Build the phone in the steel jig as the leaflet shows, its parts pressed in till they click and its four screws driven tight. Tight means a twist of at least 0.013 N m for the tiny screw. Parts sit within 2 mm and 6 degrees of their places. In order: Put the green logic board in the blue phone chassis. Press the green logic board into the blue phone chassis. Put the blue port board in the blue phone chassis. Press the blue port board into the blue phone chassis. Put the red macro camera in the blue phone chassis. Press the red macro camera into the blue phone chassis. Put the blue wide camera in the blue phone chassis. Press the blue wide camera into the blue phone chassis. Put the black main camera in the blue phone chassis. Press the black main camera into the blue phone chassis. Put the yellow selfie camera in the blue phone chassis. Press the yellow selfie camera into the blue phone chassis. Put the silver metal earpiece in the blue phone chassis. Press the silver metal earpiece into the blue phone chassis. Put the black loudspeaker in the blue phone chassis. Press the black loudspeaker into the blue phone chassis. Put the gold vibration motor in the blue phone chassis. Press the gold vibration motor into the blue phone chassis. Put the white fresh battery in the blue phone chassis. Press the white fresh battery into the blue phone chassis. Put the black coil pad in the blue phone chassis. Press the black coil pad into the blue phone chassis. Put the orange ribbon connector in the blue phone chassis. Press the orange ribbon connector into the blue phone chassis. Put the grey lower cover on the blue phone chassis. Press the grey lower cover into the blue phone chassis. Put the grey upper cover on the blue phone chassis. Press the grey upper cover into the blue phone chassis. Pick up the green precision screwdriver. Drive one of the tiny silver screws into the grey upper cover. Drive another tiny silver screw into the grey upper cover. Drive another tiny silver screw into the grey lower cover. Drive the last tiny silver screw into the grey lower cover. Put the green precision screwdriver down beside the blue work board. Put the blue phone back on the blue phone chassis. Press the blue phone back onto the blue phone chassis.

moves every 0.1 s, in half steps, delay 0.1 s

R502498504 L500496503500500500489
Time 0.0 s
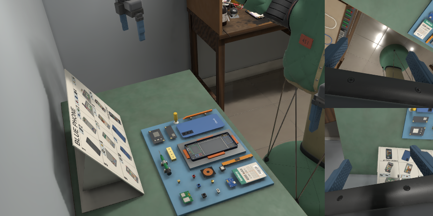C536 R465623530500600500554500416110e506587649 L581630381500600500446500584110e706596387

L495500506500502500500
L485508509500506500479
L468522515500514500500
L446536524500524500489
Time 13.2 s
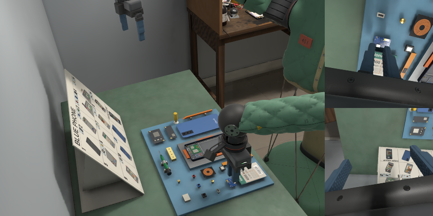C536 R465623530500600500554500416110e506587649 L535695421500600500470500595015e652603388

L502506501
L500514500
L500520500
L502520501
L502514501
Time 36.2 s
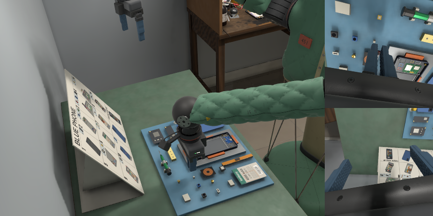C536 R465623530500600500554500416110e506587649 L506693434500600500471499596007e624604400

L523490561e485490513
L523498564500498500500
L521506557
L516510538
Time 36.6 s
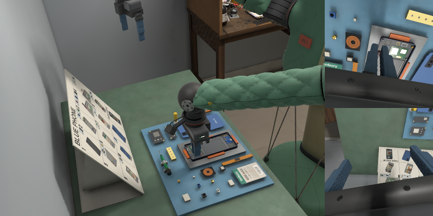C536 R465623530500600500554500416110e506587649 L510692448500600500471500596007e624600402

L510512520
L507512508
hold
hold
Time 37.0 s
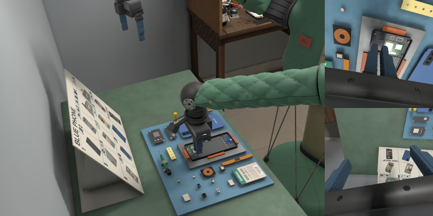C536 R465623530500600500554500416110e506587649 L512695452500600500471500596007e623601402

hold
L503506500
L502514501
L503514500
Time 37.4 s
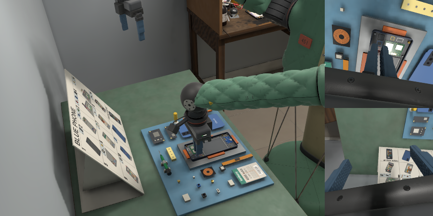C536 R465623530500600500554500416110e506587649 L512697452500600500471500596007e623601402

L501508498
L503504500
L503500500500500500510
L503498500500500500504e488504506
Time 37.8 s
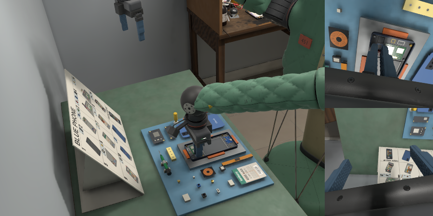C536 R465623530500600500554500416110e506587649 L512699452500600500470500596007e622603402

hold
hold
hold
hold
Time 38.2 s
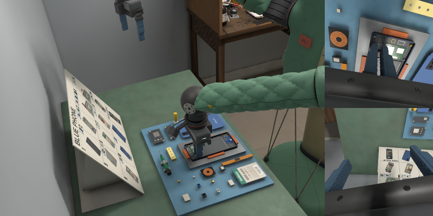C536 R465623530500600500554500416110e506587649 L512699452500600500471500596007e622602402

hold
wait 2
L503490500
L503486500
L504488501
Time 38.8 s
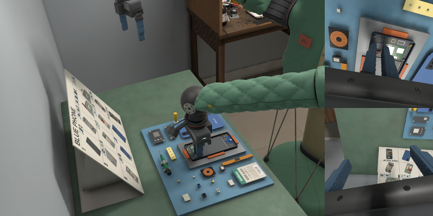C536 R465623530500600500554500416110e506587649 L512699452500600500471500596011e622602402

L507494501
hold
hold
L503498500499500502489
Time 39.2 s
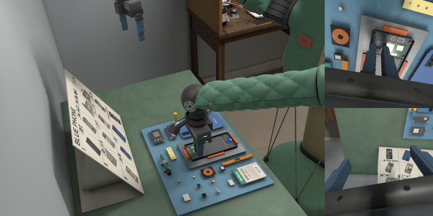C536 R465623530500600500554500416110e506587649 L512697452500600500470500596011e622601402

hold
L503496500500500500500
hold
L503498500
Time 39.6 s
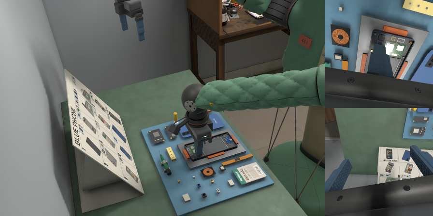C536 R465623530500600500554500416110e506587649 L512697452500600500470500596000e622601402

L503504500
L503510500
L503512500
L503514500
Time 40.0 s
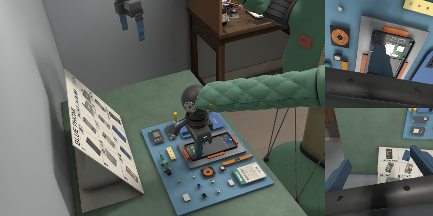C536 R465623530500600500554500416110e506587649 L512698452500600500470500596000e622602402

L503514500
hold
hold
L503502500
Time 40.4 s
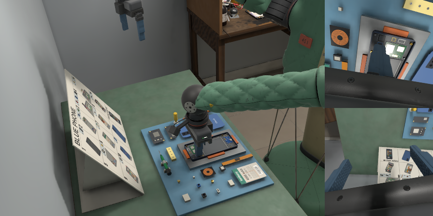C536 R465623530500600500554500416110e506587649 L512698452500600500470500596000e622602402

L503492500
L503476492
L502460481500500500510e502492501
L500462462500500500508e504496498
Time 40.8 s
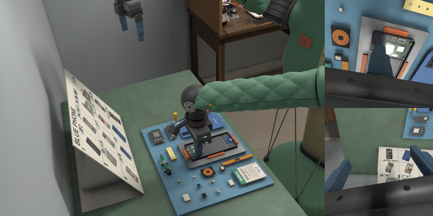C536 R464624530500600500554500416110e506587649 L512697451500600500471500596000e623602402

L497474442500500500511e506510492
L495486422e510522487
L494494411500502500511e508526486
L495502419e501526488
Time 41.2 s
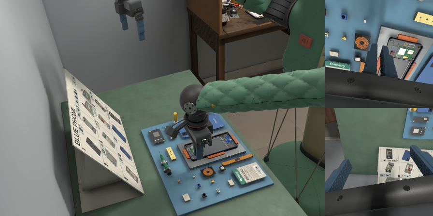C536 R465623530500600500554500416110e506587649 L511691439500600500471500596011e627601400

L496504434e496524492
L498508448499500502500e494524495
L500512462
L500512480
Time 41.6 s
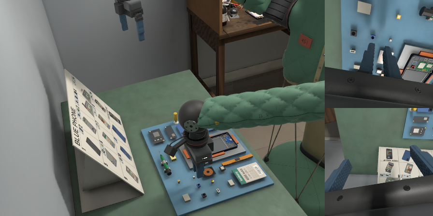C536 R465623530500600500554500416110e506587649 L509692424500600500471500596017e630604397

L501510493
hold
hold
hold
